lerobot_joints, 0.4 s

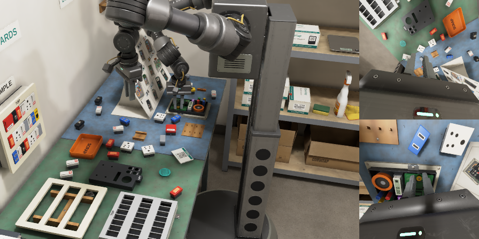R joints 71 9 -128 124 -65 -38 -75, 261 -135 41, 0 0 -100, 99 15 0, 19. L joints 124 36 -126 135 -61 10 -140, 399 255 324, 0 0 -100, 61 -79 0, 20. Torso joints 883. Base. Camera 139 1442 1045, 6 -82 -56, -100 -8 2
{"right_j1.pos": 71.0, "right_j2.pos": 8.8, "right_j3.pos": -128.2, "right_j4.pos": 124.4, "right_j5.pos": -65.2, "right_j6.pos": -38.3, "right_j7.pos": -75.2, "right_grip.pos": 17, "left_j1.pos": 124.2, "left_j2.pos": 35.6, "left_j3.pos": -125.8, "left_j4.pos": 134.7, "left_j5.pos": -61.2, "left_j6.pos": 9.9, "left_j7.pos": -139.7, "left_grip.pos": 18, "t1.pos": 883.0, "forward.pos": 0.0, "left.pos": 0.0, "turn_left.pos": 0.0}

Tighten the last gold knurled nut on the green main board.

{"right_j1.pos": 70.7, "right_j2.pos": 9.3, "right_j3.pos": -127.6, "right_j4.pos": 124.6, "right_j5.pos": -65.7, "right_j6.pos": -38.5, "right_j7.pos": -127.4, "right_grip.pos": 0, "left_j1.pos": 124.3, "left_j2.pos": 35.7, "left_j3.pos": -125.8, "left_j4.pos": 134.7, "left_j5.pos": -61.2, "left_j6.pos": 9.9, "left_j7.pos": -139.8, "left_grip.pos": 18, "t1.pos": 882.7, "forward.pos": 0.0, "left.pos": 0.0, "turn_left.pos": 0.0}
